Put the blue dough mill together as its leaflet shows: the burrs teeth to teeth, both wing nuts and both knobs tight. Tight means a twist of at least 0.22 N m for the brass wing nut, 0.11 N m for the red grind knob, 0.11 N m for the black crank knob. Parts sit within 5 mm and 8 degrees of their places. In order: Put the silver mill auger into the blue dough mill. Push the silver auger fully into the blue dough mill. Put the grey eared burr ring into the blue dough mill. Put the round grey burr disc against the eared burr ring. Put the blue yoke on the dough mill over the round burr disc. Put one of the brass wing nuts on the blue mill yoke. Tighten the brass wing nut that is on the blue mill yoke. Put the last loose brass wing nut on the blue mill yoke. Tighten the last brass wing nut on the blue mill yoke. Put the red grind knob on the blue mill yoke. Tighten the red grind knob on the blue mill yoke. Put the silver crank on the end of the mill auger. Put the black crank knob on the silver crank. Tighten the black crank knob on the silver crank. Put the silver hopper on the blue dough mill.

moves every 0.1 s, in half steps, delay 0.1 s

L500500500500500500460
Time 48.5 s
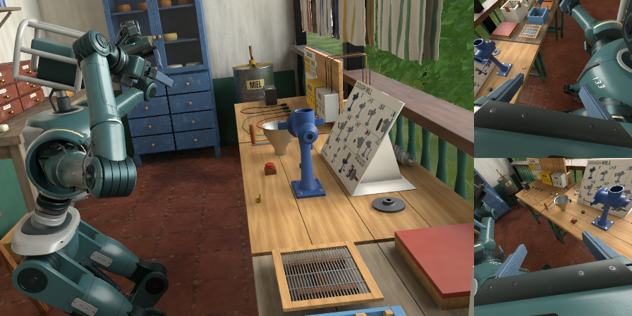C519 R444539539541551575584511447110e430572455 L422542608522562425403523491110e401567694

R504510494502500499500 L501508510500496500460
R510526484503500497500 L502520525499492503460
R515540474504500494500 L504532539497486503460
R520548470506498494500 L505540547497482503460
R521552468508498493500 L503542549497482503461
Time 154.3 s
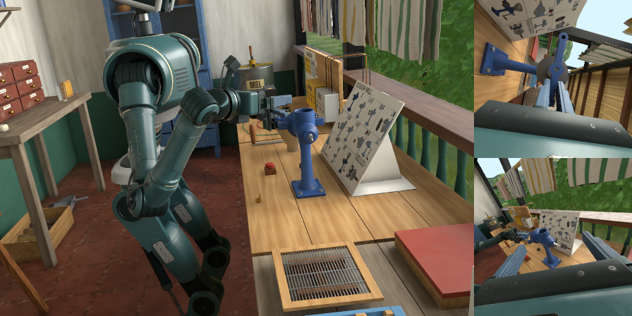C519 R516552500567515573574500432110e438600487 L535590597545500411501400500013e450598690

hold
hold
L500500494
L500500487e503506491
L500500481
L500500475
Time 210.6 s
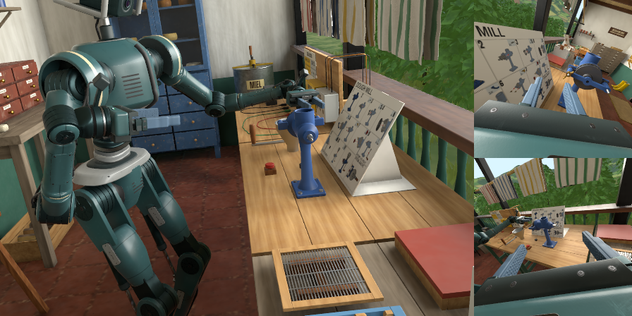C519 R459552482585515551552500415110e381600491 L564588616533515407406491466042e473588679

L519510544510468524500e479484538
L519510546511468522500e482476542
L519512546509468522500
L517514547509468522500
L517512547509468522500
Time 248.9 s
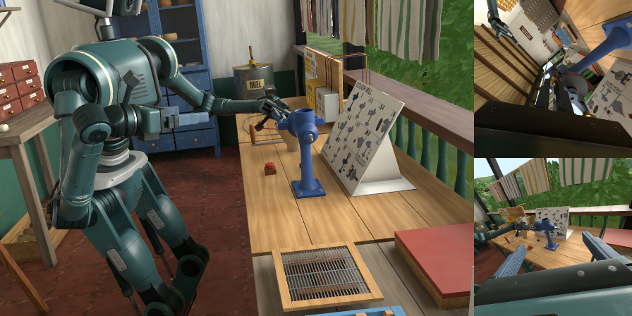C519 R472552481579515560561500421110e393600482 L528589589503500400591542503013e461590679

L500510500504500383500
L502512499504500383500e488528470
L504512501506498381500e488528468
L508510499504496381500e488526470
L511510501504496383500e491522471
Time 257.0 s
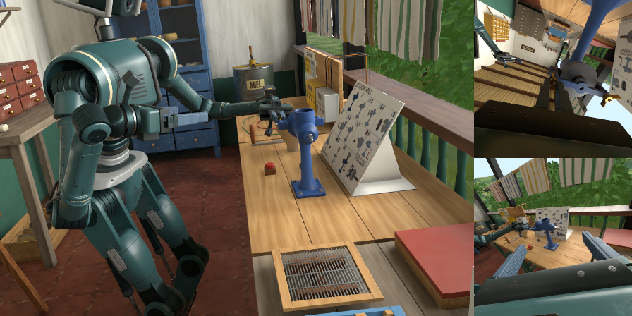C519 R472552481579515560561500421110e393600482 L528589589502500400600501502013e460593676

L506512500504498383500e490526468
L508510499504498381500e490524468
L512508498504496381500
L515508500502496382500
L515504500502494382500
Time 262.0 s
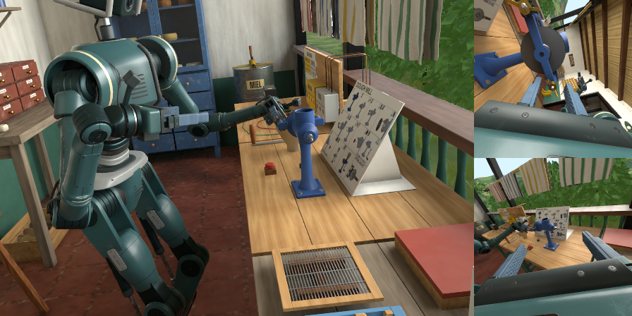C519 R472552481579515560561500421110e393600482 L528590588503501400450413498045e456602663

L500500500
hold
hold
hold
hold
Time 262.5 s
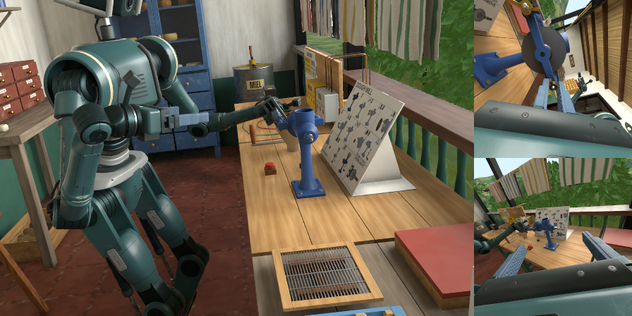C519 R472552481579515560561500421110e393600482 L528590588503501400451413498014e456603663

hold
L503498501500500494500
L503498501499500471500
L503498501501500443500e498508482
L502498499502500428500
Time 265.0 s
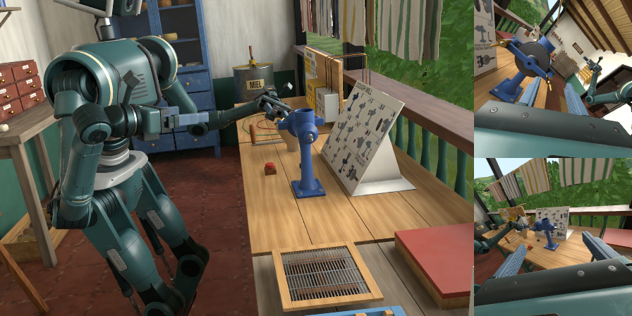C519 R472552481579515560561500421110e393600482 L528586599502501400414449498048e455602665

L499488517
hold
hold
L500500500
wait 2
L497508499506498500507
L496516499515494501500
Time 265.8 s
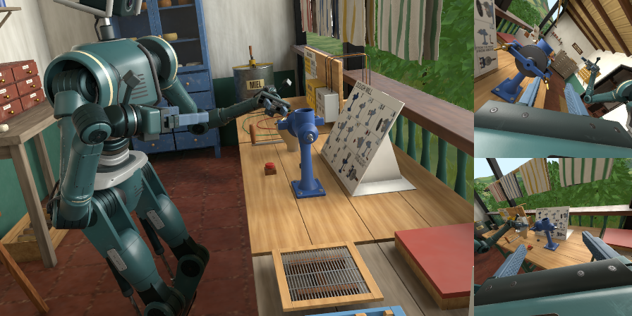C519 R472552481579515560561500421110e393600482 L528584602503502400414449497051e455601667

L494526500523492501500
L494532500530492501500e488492523
L492538501534490502500
L490538501536490501500
L490538501536490501500
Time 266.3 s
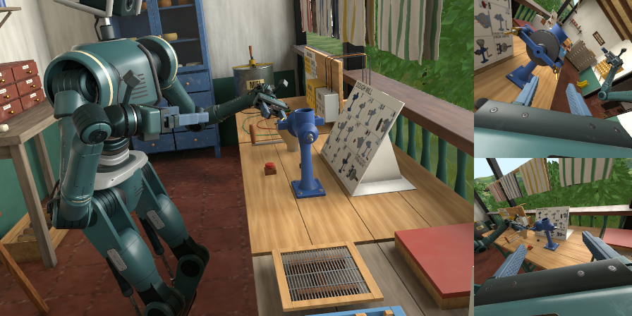C519 R472552481579515560561500421110e393600482 L525593602510528405416452477055e451598674

L490538503536490501500
L490540503537490503500
L490540503537490503500
L490538503537490503500
L489538506536490501500
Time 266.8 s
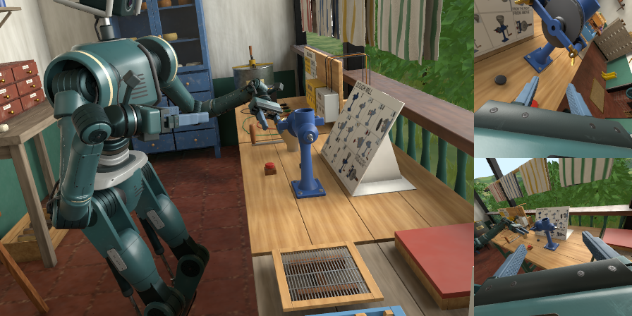C519 R472552481579515560561500421110e393600482 L523603603517557420419461455055e451593681

L490538507536488501500e509490510
L489538506536488501500e511494503
L489536506537490503500
L489534506537490503500
L490534507536490501500
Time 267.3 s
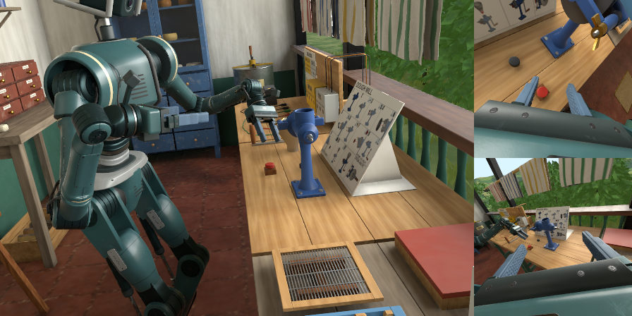C519 R472552481579515560561500421110e393600481 L520612604522578442424476439055e454591683

L490534507536490501500
L488532508534490502500
L489530506532490502500
L491524505526492502500
L493516504519494500500
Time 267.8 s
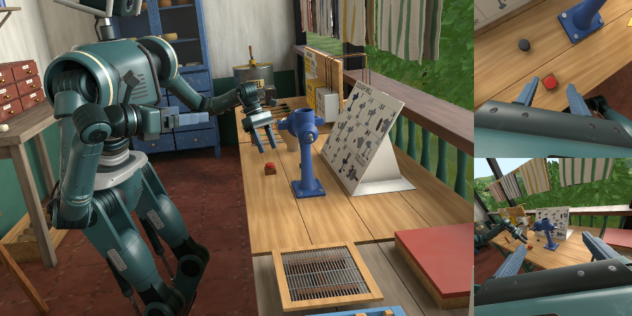C519 R472552481579515560561500421110e393600482 L517620606525592470430495429055e459591679

L495510504511498501500
hold
hold
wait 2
L502508499
L501520497
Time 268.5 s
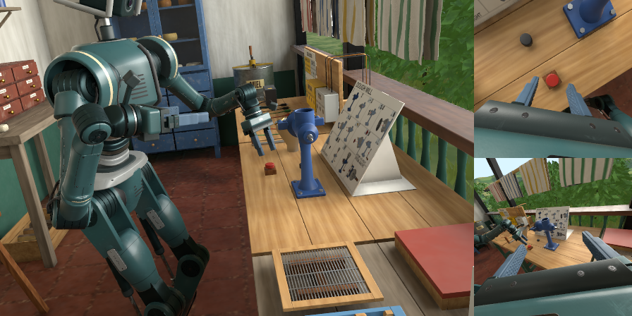C519 R472552481579515560561500421110e393600482 L517622606525594476431500427055e461592677

L501530497
L503534495
L504534494
L503534495
L504528499
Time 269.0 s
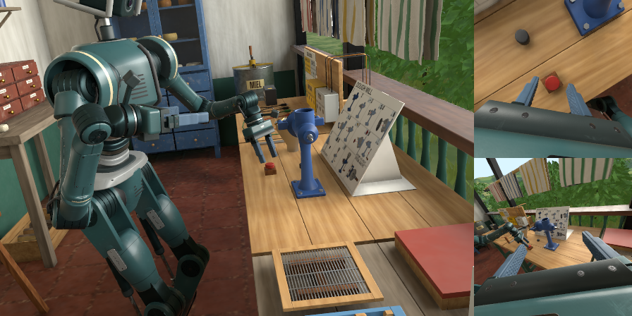C519 R472552481579515560561500421110e393600482 L517630605525594476431499427055e459594676

L501522497
L501514497
L501510497
L502504499
hold
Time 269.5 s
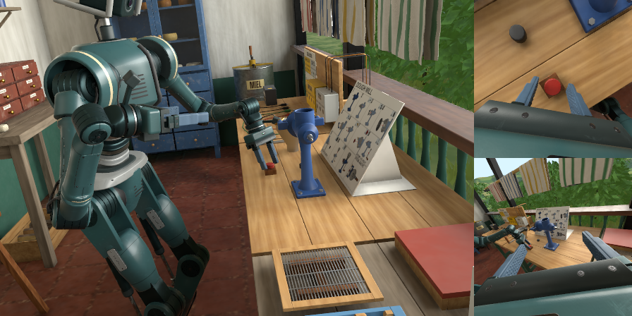C519 R472552481579515560561500421110e393600482 L518634605525594476431499427055e458594676

hold
L500500500502500499464
hold
L500500500500500500500
hold
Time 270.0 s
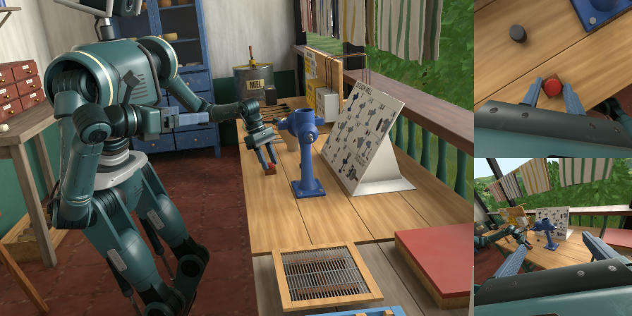C519 R472552481579515560561500421110e393600482 L518634605525594477431500427037e459594675

hold
hold
L500492500
L500480500
L500464500e508498498
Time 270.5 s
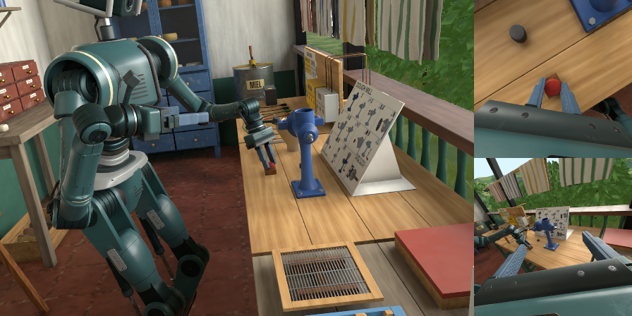C519 R472552481579515560561500421110e393600482 L518632605525594476431500427030e459594676

L500454500
L499452498
L500458500
L500472500
hold
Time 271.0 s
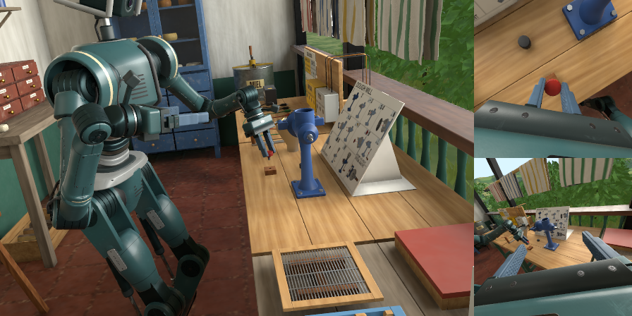C519 R472552481579515560561500421110e393600481 L518622605525594477431500427030e462593675

L500496500
hold
L500500500
L502498499496498501500
L506494500490496503500
L508486499483494506500
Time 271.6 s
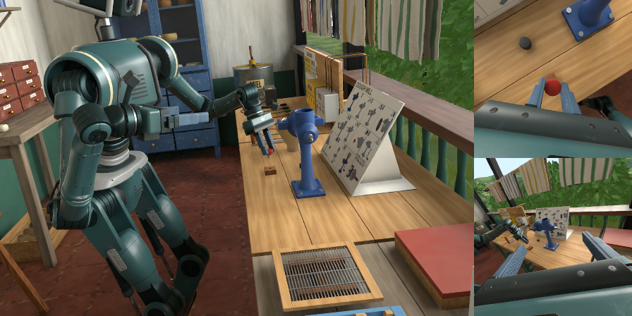C519 R472552481579515560561500421110e393600481 L518621605524594475432498427030e462592675

L513482500476490510500
L515478501470488512500
L517476501466488513500
L516474499466488513500
L518472498466486513500
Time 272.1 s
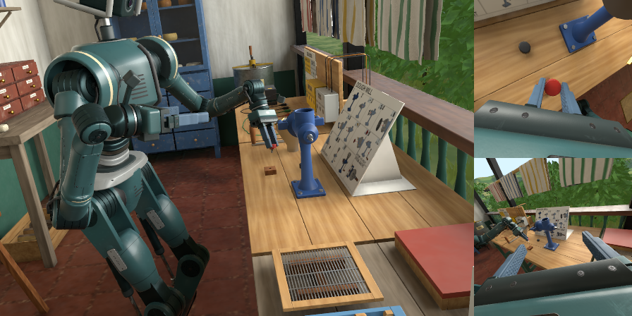C519 R472552481579515560561500421110e393600481 L522616605519587455440474424030e460592677

L519474500466486513500
L519472500466486511500e486514490
L519472500466486513500
L519472500466486513500
L519472500466488513500
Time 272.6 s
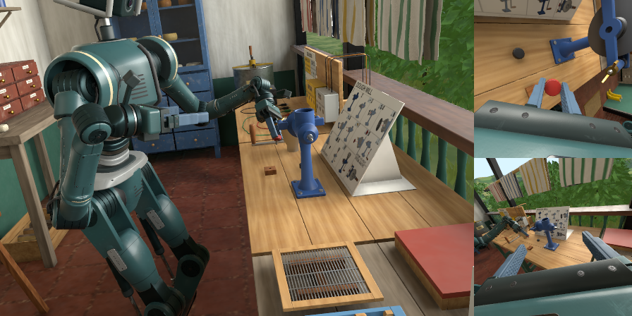C519 R472552481579515560561500421110e393600481 L527609605517572433455445430030e457595676

L520472502466488513500
L520470502466486513500
L520472502468486512500
L520472502468486512500
L520470502466488513500
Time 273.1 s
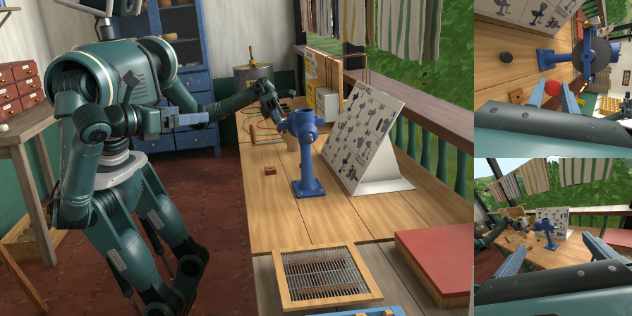C519 R472552481579515560561500421110e393600481 L532601606519552417470422445030e455598673

L520468504466488511500
L522470503466486511500e495516472
L522470503466486513500e495516470
L520470504466486513500e495516472
L521470506466486513500e496514474
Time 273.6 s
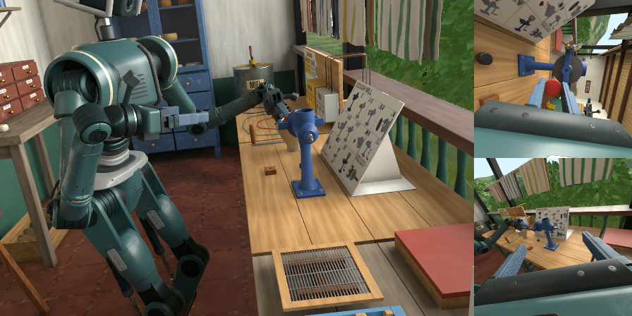C519 R472552481579515560561500421110e393600482 L538593607525527407485406469030e454602667

L521470506466486513500e495514472
L520472502468488512500
L516476497472490511500
L508486487478492509500
L500496475485494505500
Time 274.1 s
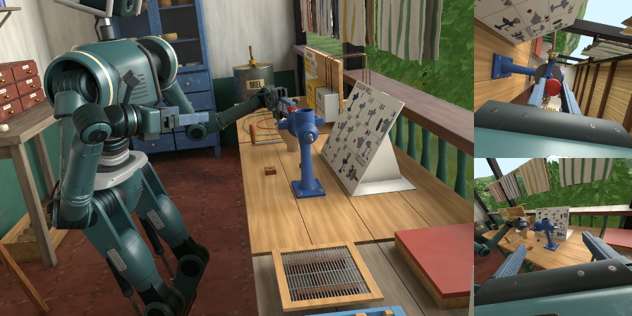C519 R472552481579515560561500421110e393600482 L542586607534504406498400495030e453605660

L491506465492496502500
L487510458
L485512461
L488510468
L491508480500500500500
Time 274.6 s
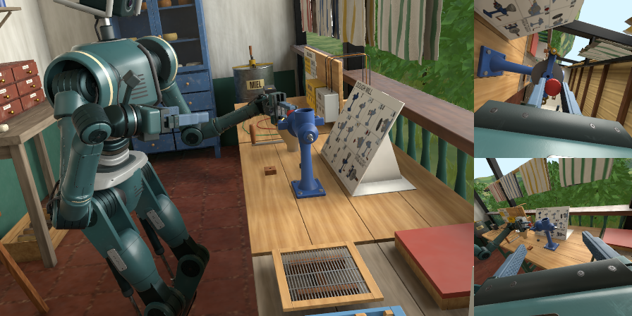C519 R472552481579515560561500421110e393600482 L540588597536500407500400500030e448608654

L497504490
hold
hold
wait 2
L506502500
L512504498
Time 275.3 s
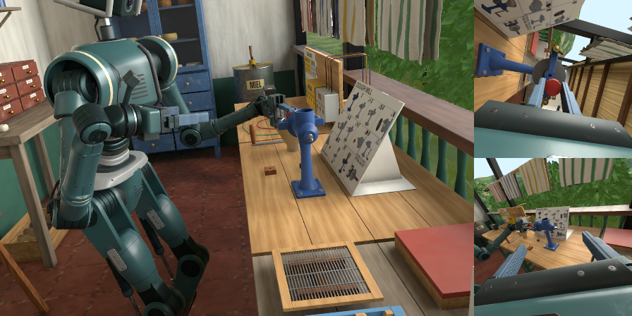C519 R472552481579515560561500421110e393600482 L539589596536500407500400500030e448609653

L516506497
L518506496
L517508494502500499500
L513506494
L508502493
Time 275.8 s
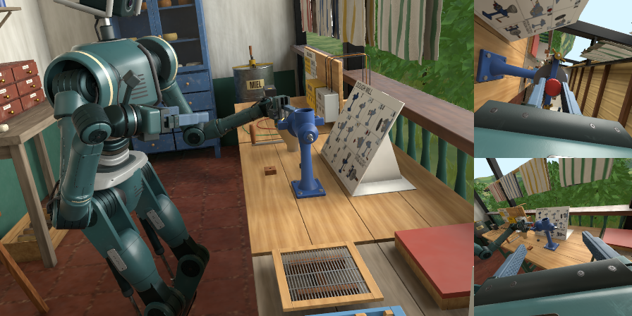C519 R472552481579515560561500421110e393600482 L543591595536501407500400499030e451608652

L503500491e503502489
L501500489e501502489
L499500492e499502492
L500500494
L500500494
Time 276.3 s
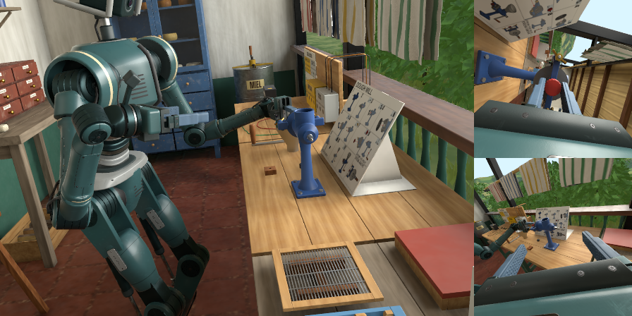C519 R472552481579515560561500421110e393600482 L544591593536501407500400499030e452608650

hold
hold
hold
L499500498
L501500496
L500500494
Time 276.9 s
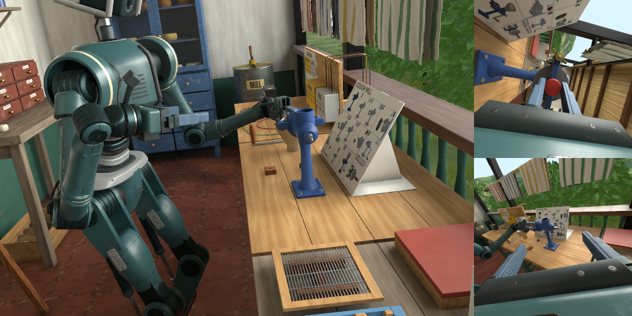C519 R472552481579515560561500421110e393600482 L544591592536501407500400499030e452608650

L500500494
L500500494
hold
hold
L501502497501500502514
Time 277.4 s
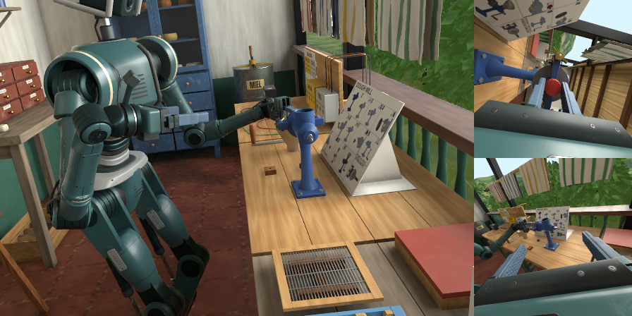C519 R472552481579515560561500421110e393600482 L544591591536501407500400499030e452608649

L501502497501500502510
L500500500500500500500
hold
L500500500500504500500
L499500498500510500500
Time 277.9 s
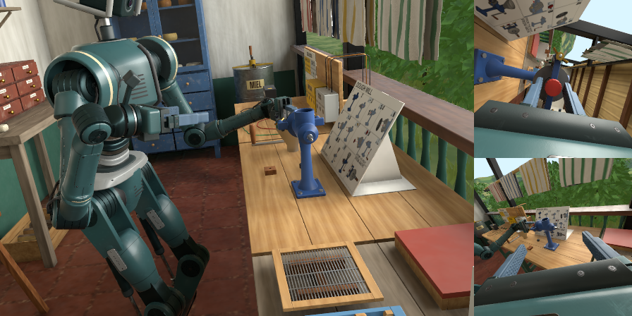C519 R472552481579515560561500421110e393600482 L544591591535501406500400499040e453608649

L499500496500518500500
L497500497500524500500
L497498497500530500500
L496498495500532500500
L497498497500528500500
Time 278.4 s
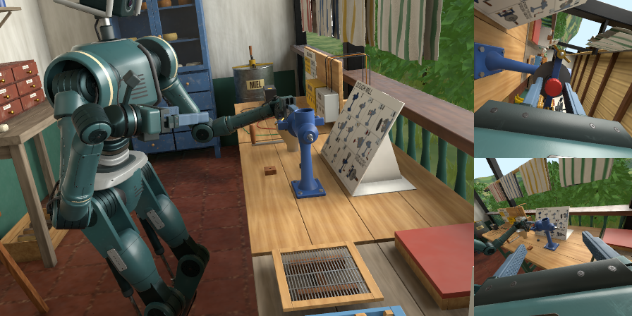C519 R472552481579515560561500421110e393600482 L544591590517501401500400499040e460605651

L497500499500522500500
L497500499499514523500
L500500500499506563500
L500500500499502595500e502496506
L500498500498500606500
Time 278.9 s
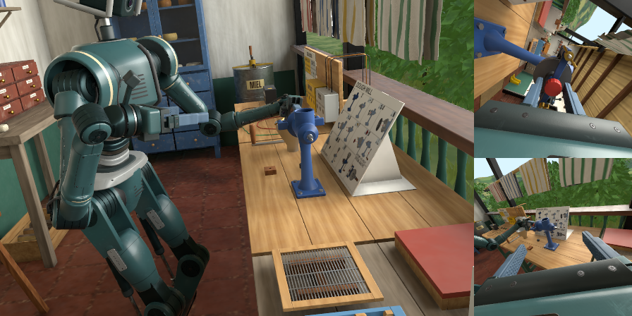C519 R472552481579515560561500421110e393600482 L543591589502501400538407500040e468600652

L499500498499498608500
L500500500499498608500
L501500502497498608500e499496511
L500500500497500608500
L500500500497500608500
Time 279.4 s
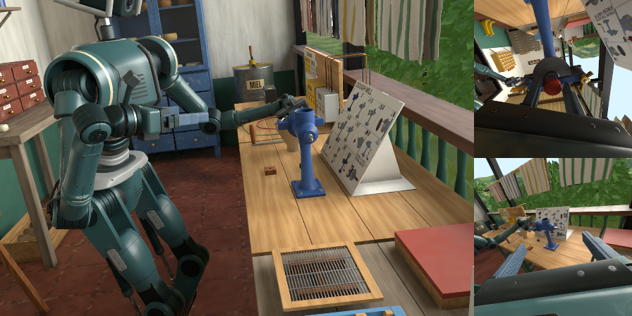C519 R472552481579515560561500421110e393600482 L543591589503501400598478502040e468599655

L501500502499500608500e502496514
L500500500499500608500
L500500500497500608500
L500500500497498608500
L500500500499498608500e502492514
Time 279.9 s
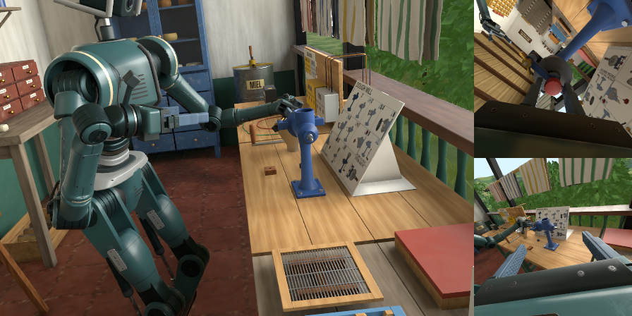C519 R472552481579515560561500421110e393600481 L543591589503501400573568502040e469597659

L500498500500500584500
L500500500500500544500
hold
hold
L500500500499500498479
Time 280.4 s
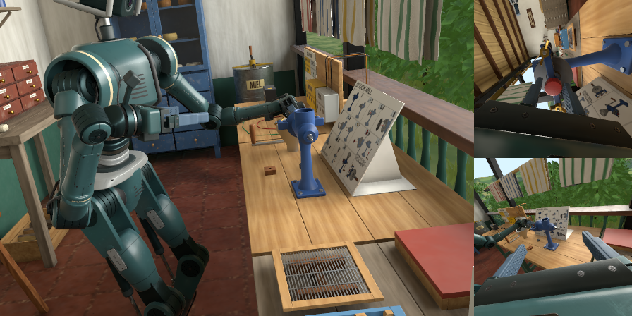C519 R472552481579515560561500421110e393600482 L543591589503501400542591502040e469596661

hold
hold
hold
hold
hold
L500498500501500477500
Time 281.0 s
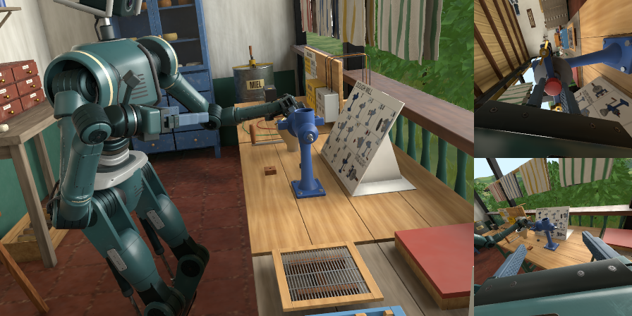C519 R472552481579515560561500421110e393600482 L543591589503501400543590502030e469596661

L500498500501502432500
L500500500500502397500
L500500500502500384500e497510478
L500500500502500382500
L500500500502502384500
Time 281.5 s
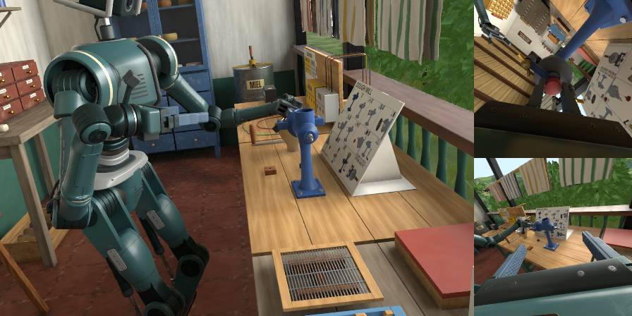C519 R472552481579515560561500421110e393600482 L543591589503501400596529503030e468598657

L500500500502502384500
L500500500502502384500e500508481
L502500499502502384500
L502500499502502384500
L503500501504502383500
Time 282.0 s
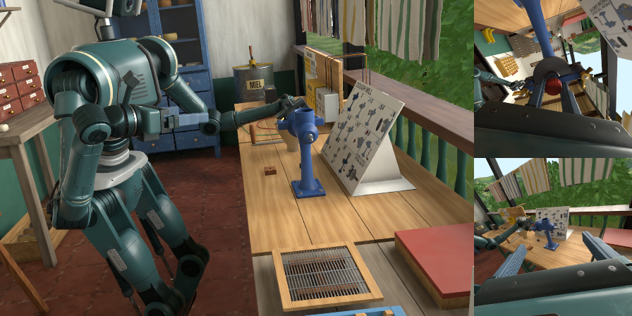C519 R472552481579515560561500421110e393600482 L543591589503500400580441502030e468599654

L503500501504502383500e501502485
L503500501504500383500
L503500501504500383500
L503500501504500383500
L503500501504500381500e503500489
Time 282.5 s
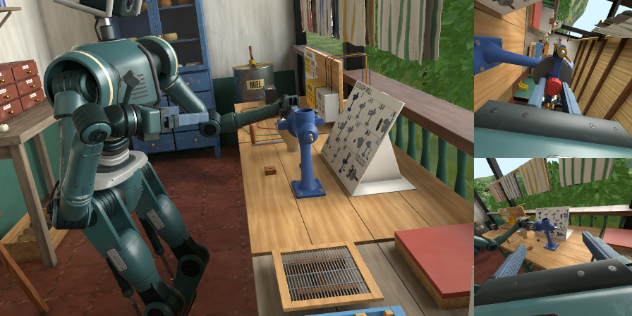C519 R472552481579515560561500421110e393600481 L543591589502500400489401500030e468600650

L503500501504500383500
L503498501504500383500
L503498501504498383500
L503498501502498382500e498504488
L503498501502498382500
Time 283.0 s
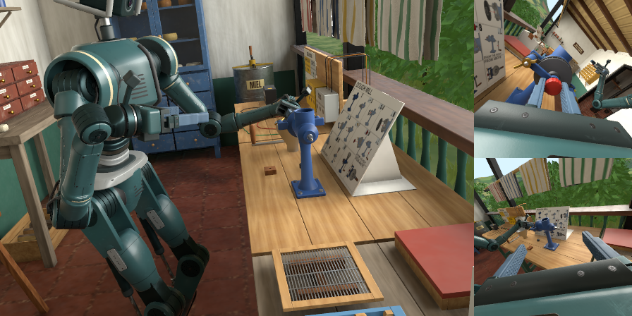C519 R472552481579515560561500421110e393600482 L543591589502501400409459498030e468600648

L503498501502498382500
L501498502501498384500
L501498502501500384500e498504488
L501498502502500382500
L501498502500500382500
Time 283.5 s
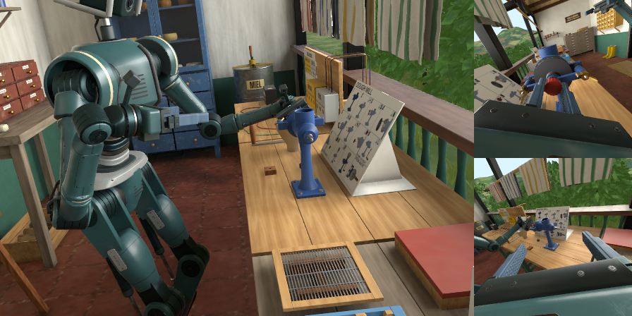C519 R472552481579515560561500421110e393600481 L543591589502501400419559499030e468601646

L501498502501500384500
L499498503502500384500e499500492
L499498503502500407500
L499500503501500451500
hold
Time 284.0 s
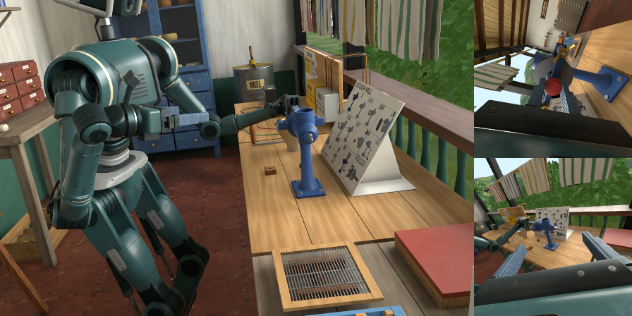C519 R472552481579515560561500421110e393600482 L543591589503501400499600501030e468601644

hold
L499500503501502502514
L499500503501500502510
hold
L499502498500500500500
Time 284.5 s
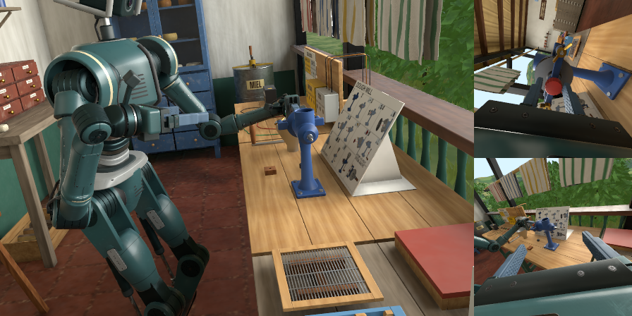C519 R472552481579515560561500421110e393600482 L543591589503501400500600501040e468601644

L499500498501502508500
L499500498498500547500
L500500500499500589500
L500502500498500612500e499500503
L501500502498498616500
